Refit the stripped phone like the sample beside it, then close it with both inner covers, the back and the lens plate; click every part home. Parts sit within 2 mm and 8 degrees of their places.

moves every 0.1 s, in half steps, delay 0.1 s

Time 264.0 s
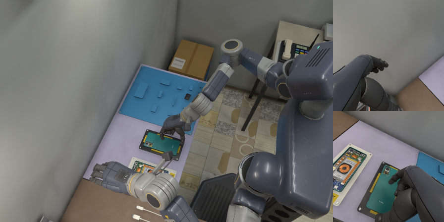C557 R519782398506595469406515530049t515503625i515590625m507544574r490540566l479539560e581728475 L473718330477597512585526454096t515512623i521394624m504394625r488393622l472396602e547715257

Rt500487498i500512498
Rt501490498i501508498
hold
Rt500498500
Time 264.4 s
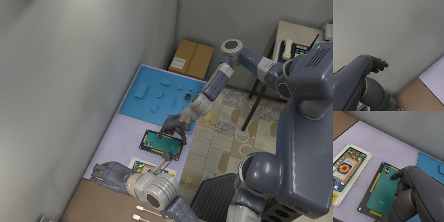C557 R519782398506595469406515530069t515490623i515604624m507544574r490540566l479539560e581728475 L473718330477597512585526454096t515512623i521394624m504394625r488393622l472396602e547715257

Ri500501500
hold
hold
hold
hold
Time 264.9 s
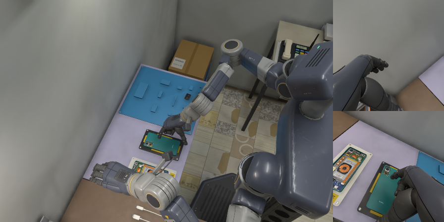C557 R519782398506595469406515530072t515488623i516606623m507544574r490540566l479539560e581728475 L473718330477597512585526454096t515512623i521394624m504394625r488393622l472396602e547715257

R506500515500510500500t500509501i499490502
R513500532500522503500t500515501i499482499
R519498552502534504500t500515498i500483496
R524498565502544504500t500512493i500487488e533510519
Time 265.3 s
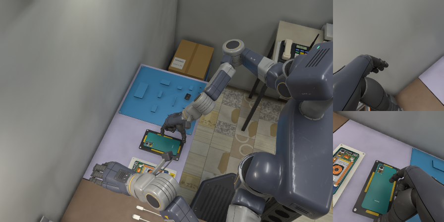C557 R520783403501595469410514541053t515499624i515591624m507544574r490540566l479539560e583729476 L473718330477597512585526454096t515512623i521394624m504394625r488393622l472396602e547715257

R528500576502552504500t501512486i501488485e534510518
R529500581504558505500t501510485i501489488e534514515
R529500581505558504500t501510489i501497494e532514514
R529500581505558504500t500505495i500498499e528514509
